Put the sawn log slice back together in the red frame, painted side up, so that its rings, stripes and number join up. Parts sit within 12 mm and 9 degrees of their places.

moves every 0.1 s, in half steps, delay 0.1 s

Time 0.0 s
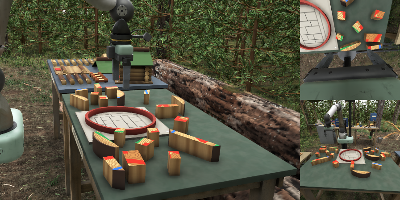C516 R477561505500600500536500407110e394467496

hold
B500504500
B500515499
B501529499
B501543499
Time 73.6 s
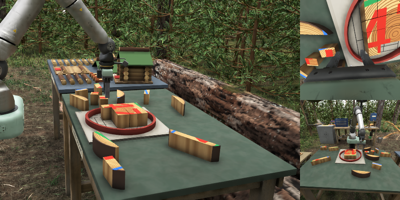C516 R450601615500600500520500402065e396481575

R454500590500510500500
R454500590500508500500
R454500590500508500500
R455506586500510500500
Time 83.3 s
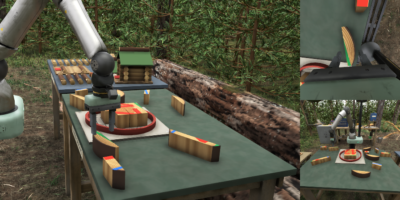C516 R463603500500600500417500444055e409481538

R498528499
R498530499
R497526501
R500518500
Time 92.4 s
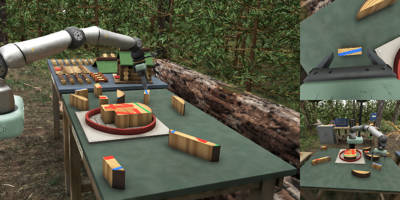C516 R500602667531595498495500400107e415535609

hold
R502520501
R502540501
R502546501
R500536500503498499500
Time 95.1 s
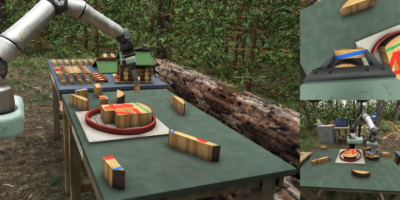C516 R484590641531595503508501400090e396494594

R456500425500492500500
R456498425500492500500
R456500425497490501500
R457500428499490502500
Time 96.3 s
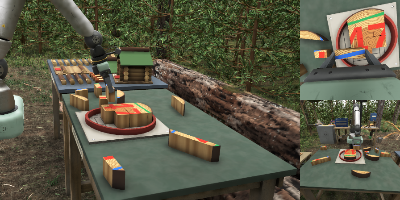C516 R455590592530595510530501404090e379469559

R461510436498492499500
R473510450499494502500
R481508468499496502500
R493504485
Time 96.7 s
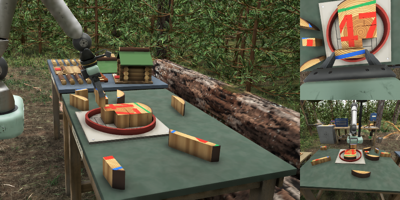C516 R448592580529595511534500406090e376467553

R497502497
hold
hold
hold
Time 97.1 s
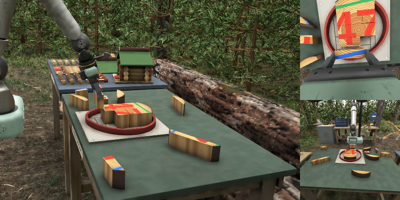C516 R447592579529595511535500406090e376467552

R500518500
R500536500
R502550501
R503554499
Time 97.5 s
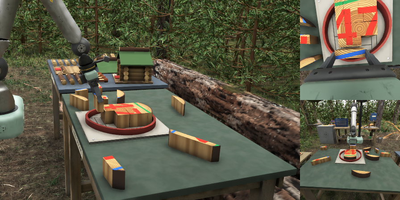C516 R447599579529595511535500406090e382469555

R504550499
R504540501
R503530503
R504520501
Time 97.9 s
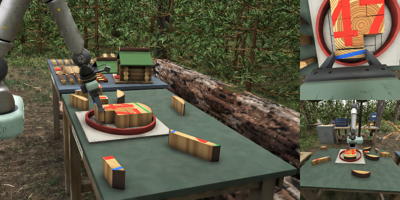C516 R448609579529595511535500406090e391473558

R502512501
R500506500
hold
hold
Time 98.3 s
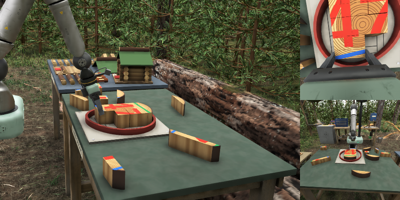C516 R449610579529595511535500406090e393474559

R500500500500500500510
hold
hold
hold
R498496499
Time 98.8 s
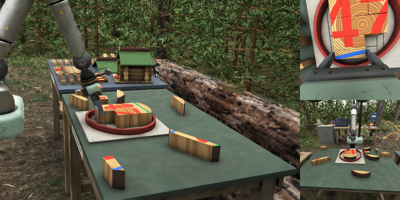C516 R449610579529595511535500406100e393474559

R498476499
R500456500
R501454504500502500500
R500464511499508502460
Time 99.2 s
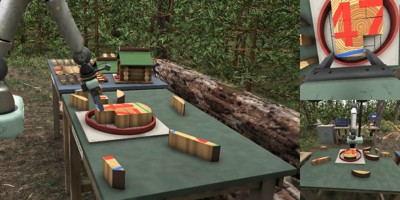C516 R448603580529595511534500406100e385471557

R498482529498526506460
R498494548499544508460
R498500561499554510485
R497500563499560510500
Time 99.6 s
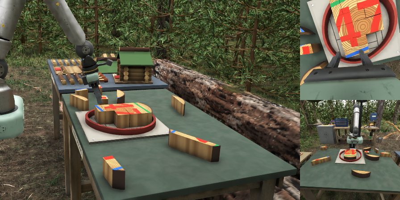C516 R448600589525597502506501400058e380473570

R496500566500562511500e490524571
R496500566502562511500e496526560
R497502564505560510500
R496502566505560510500
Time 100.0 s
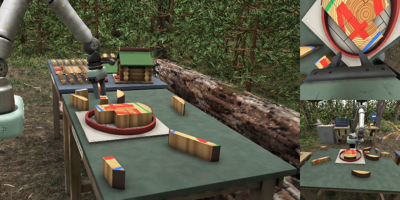C516 R447600603516599494460501408055e378478584

R496500566505560510500
R498500565507562509500
R497502564508562507500
R497502564508560507500
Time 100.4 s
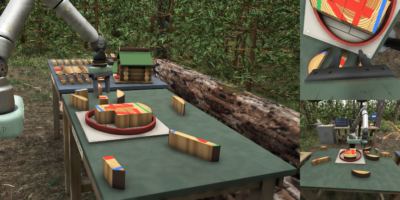C516 R447600618506600493423500436055e378485594

R497506563511558506500
R499512559511554504500
R497512544508540503500
R498508529504526501500
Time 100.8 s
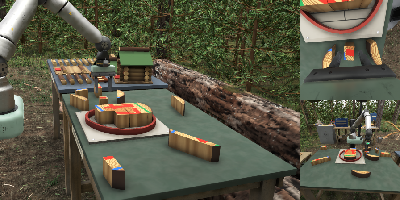C516 R446602630500600499405500470055e379491601

R500504513503514499500
R501502504503504499500
hold
hold
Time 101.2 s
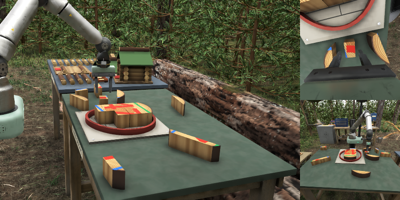C516 R446603632501600500403501476055e379491602

hold
R500514500
R501526503499500502500
R501530503
R499526502
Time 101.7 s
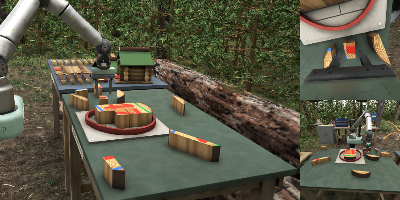C516 R446607632500600500403500476055e380494603

R497518501
R500510500
hold
hold
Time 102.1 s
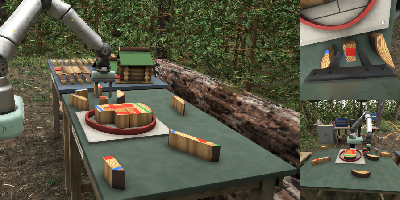C516 R446610632500600500403500476055e381495604

R500500500500500500476
hold
hold
hold
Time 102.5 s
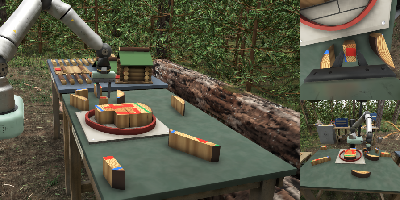C516 R446610632500600500403500476038e381495604

hold
hold
R500476500500500500490
R501448498500496500500
R503430486500480500500
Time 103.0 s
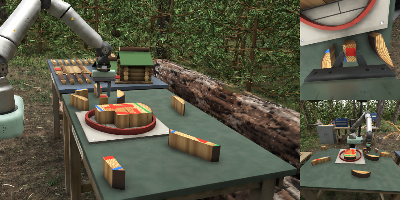C516 R446605632500600500403500475038e380492602

R507424473500464500500
R510426459500448500500
R510436453500438500500
R513460451500436500500
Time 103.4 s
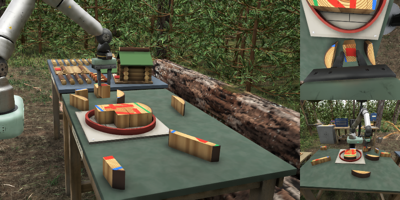C516 R448589624501600500419500441038e379482590

R513484451499436502500
R510496453499434502500e513486469
R511500451500434500500
R513500451500434500500
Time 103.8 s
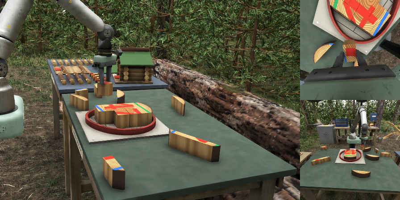C516 R450587613500600500457500410038e382478582

R513500451500434500500
R513498451500434500500
R511500451500434500500
R513500451500434500500
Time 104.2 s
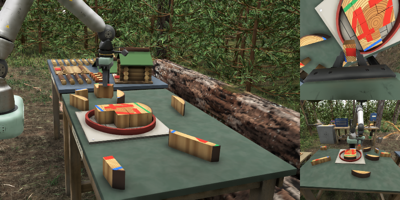C516 R453587602500600500506500400038e385476574

R510500453500434500500
R510498453500434500500
R513498451498434499500
R513500450498434499500
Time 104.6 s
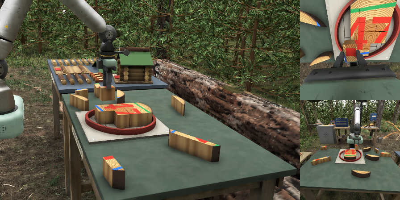C516 R456587592500600500553500415038e388474567

R511500451500434500500
R511500451500434500500
R511500451500434500500
R513500451500434500500
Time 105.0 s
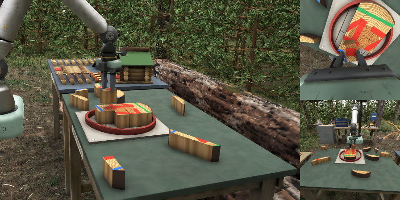C516 R458587581500600500587500451038e390473560

R513500451500434500500
R512500453500434500500
R510500453500434500500
R510506453500438500500e508500484
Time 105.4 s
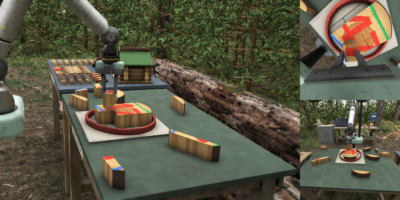C516 R461587570500600500600500500038e391473554

R511512455500442500500
R509512467500456500500
R505508479500470500500
hold
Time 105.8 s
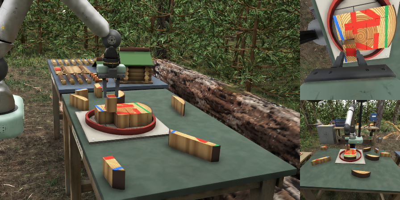C516 R463590563500600500594500533038e394473552

R501500498498496499500
hold
R500500500500500500500
hold
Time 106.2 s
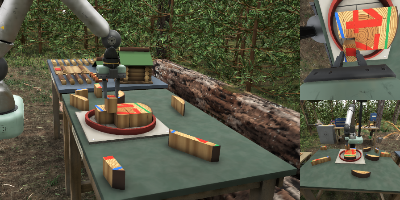C516 R463590563500600500594500535038e394473552

hold
hold
R498514499
R496530499
R499546502
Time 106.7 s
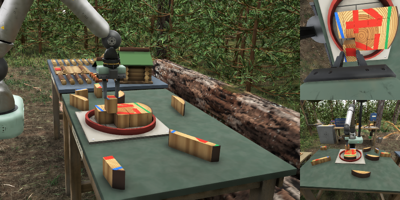C516 R462592562500600500594500535038e396474552

R501552503
R503548503
R504538506
R504528506
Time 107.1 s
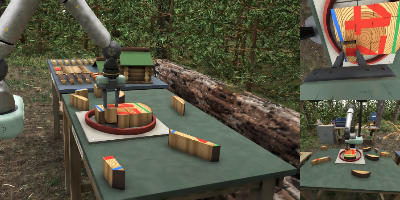C516 R463602563500600500594500535038e402478554

R503520503
R502512501
R500506500
hold
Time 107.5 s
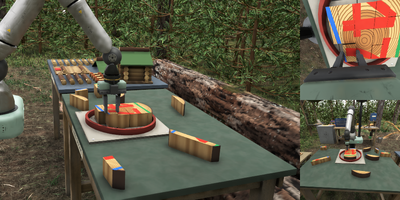C516 R463606564500600500594500535038e405480555

hold
R500500500502498501510
hold
R500500500500500500500
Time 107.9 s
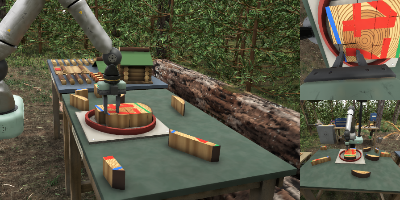C516 R463607564500600501593500536048e405480554

hold
R500498500
R500482500
R498468506
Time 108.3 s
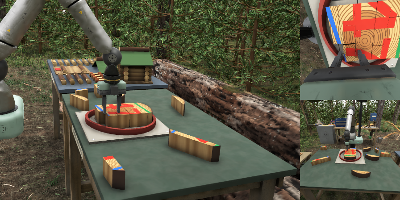C516 R463606564500600500593500536048e404479554

R491474526
R486486552
R480496582
R474498599500502500500
